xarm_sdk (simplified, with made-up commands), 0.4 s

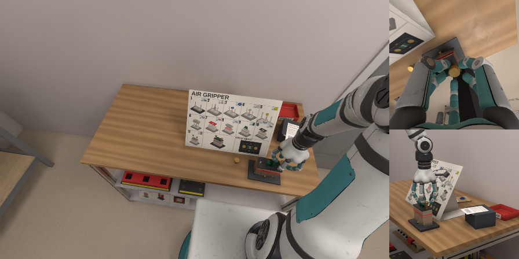R 408 -119 140, 0 0 -100, -99 -13 0, 38, tips 0 -27 147, 26 -8 147, 16 22 146, -16 22 147, -26 -8 147. Base. Camera 13 198 867, 56 9 -82, 16 -99 0
arm.set_servo_cartesian([407.6, -118.7, 140.5, 179.7, 0.2, -82.6])
arm.set_gripper_position(204)
arm.move_thumb(0.0, -26.7, 146.9)
arm.move_index(25.9, -8.4, 147.0)
arm.move_middle(16.1, 21.9, 146.4)
arm.move_ring(-16.0, 21.9, 146.8)
arm.move_little(-25.5, -8.4, 146.8)
base.move(0.0, 0.0, 0.0)

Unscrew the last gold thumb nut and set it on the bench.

arm.set_servo_cartesian([407.7, -118.5, 134.7, 179.9, 0.1, -82.6])
arm.set_gripper_position(205)
arm.move_thumb(0.0, -27.5, 147.4)
arm.move_index(26.5, -8.8, 147.0)
arm.move_middle(16.1, 21.8, 146.9)
arm.move_ring(-16.3, 22.1, 146.8)
arm.move_little(-25.3, -7.9, 146.8)
base.move(0.0, 0.1, 0.0)
